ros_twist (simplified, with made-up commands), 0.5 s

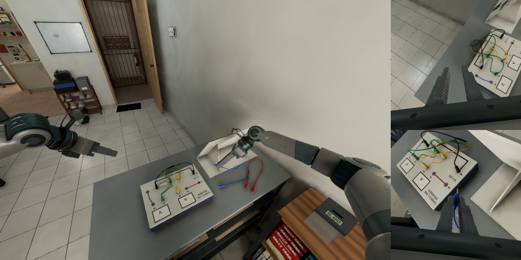R 642 -198 158, 0 62 -78, 80 -46 -38, 11. L 597 302 349, 50 -27 -82, -48 -88 0, 28. Base. Camera 143 -9 767, 81 -8 -59, -10 -99 0

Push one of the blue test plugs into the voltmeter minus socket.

right_twist: {linear: {x: -0.035, y: 0.097, z: 0.058}, angular: {x: 0.08, y: 0.44, z: -0.56}}
right_gripper: {position: 0.000}
left_twist: {linear: {x: 0.000, y: 0.000, z: 0.000}, angular: {x: 0.00, y: 0.00, z: 0.00}}
left_gripper: {position: 0.028}
cmd_vel: {linear: {x: 0.000, y: 0.000}, angular: {z: 0.000}}
